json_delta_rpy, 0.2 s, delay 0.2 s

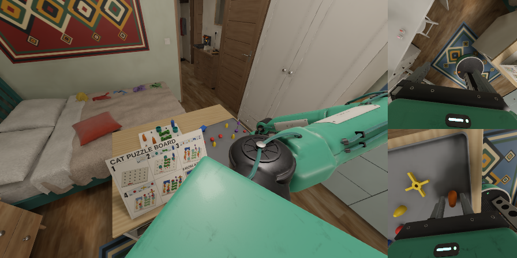R 81 -696 38, 1 0 -100, -87 49 -1, 38. L 519 460 447, 0 0 -100, 0 -100 0, 110. Base. Head -55 43. Camera 99 -69 694, 42 -60 -68, -82 -57 0

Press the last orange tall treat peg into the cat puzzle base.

{"right": {"position": {"x": -0.1, "y": -0.1, "z": -3.0}}}
